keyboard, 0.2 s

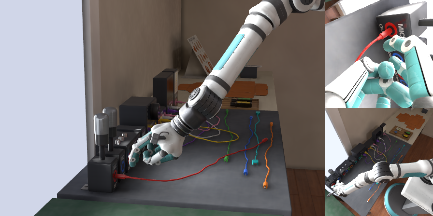R -59 451 1321, -67 73 13, -4 -21 98, 31, tips 0 22 118, 25 -9 146, 15 22 147, 18 -12 97, 23 8 75. Base. Camera 519, 0 21 98, 100 0 0

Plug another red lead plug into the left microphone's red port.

> a12 f8 s7 l2 z7
